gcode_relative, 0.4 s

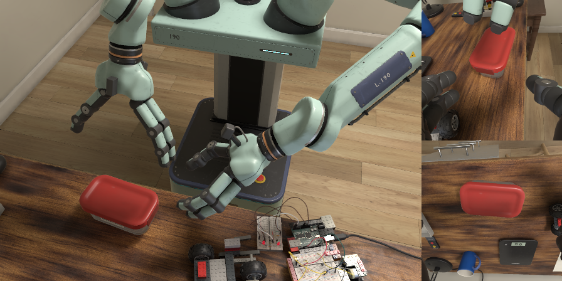R 697 -111 205, 33 -7 -94, 12 99 -3, 152, tips 0 -106 168, 15 104 169, -15 105 169. L 705 41 128, 25 -77 -59, -96 -24 -10, 99, tips 0 61 177, 15 -60 178, -15 -60 178. Camera 1178 216 800, -66 -19 -73, -27 96 -1

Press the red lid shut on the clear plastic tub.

M2
